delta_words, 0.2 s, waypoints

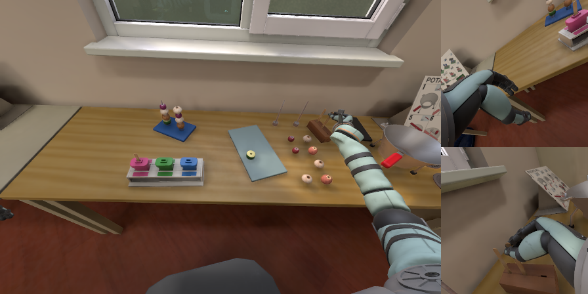R 512 427 563, -17 34 92, 98 -3 19, 0, tips 13 32 104, 18 42 105, 3 43 105. L -496 418 90, 13 99 5, 31 1 -95, 45, tips 13 -10 104, 18 -68 105, 4 -68 105. Base. Head -12 40. Camera 551, 3 76 64, 100 -4 0

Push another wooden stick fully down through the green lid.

R left 5 up 28 near 2 tipaway 0t501510496i499493497m500497498 L right 0t500500500i500500500m500501500 B500500500
